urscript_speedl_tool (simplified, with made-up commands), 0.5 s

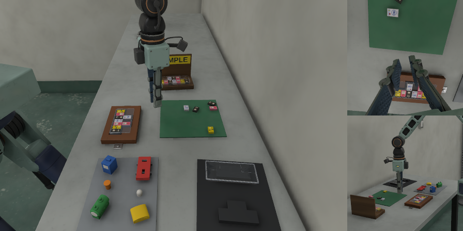R -54 398 619, 0 100 0, 39 0 -92, 21. Camera 1272, 0 60 80, 100 0 0

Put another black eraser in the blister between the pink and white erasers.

speedl(in_tool([0.153, 0.021, 0.001, 0.00, 0.00, -0.66]), a=5)
rq_move(216)
